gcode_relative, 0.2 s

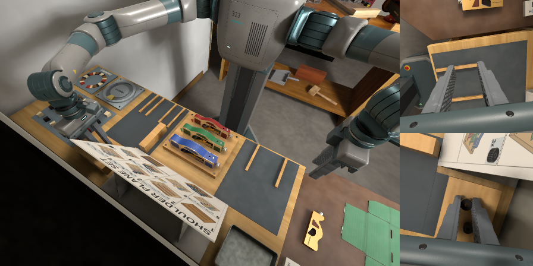R 746 -241 85, -1 17 -99, 99 11 1, 20. L 492 407 169, 0 0 -100, 100 -2 0, 40. Base. Camera 870 211 649, -51 -28 -81, -51 86 3

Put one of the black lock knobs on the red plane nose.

T1 G91 G1 X-43.8 Y2.2 Z6.9 A-0.2 B-0.1 C6.0 S0.0
T2 G91 G1 X-0.3 Y-0.3 Z0.3
